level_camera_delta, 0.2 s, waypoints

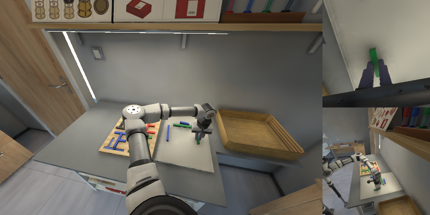R 234 575 420, 0 100 0, -99 0 12, 13. Base. Head 3 38. Camera 600, 0 62 79, 100 0 0

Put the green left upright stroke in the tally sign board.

R499490500500499500487 B500500500
